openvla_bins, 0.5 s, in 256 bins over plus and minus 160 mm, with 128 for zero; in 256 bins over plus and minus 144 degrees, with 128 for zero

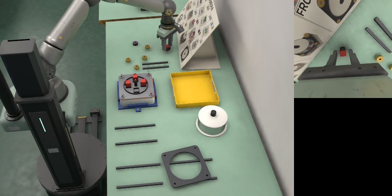R 104 -268 1713, 3 68 74, -66 56 -49, 38. Base. Camera 1912, -3 -68 -74

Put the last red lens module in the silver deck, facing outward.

128 130 130 128 128 128 0 128 128 128
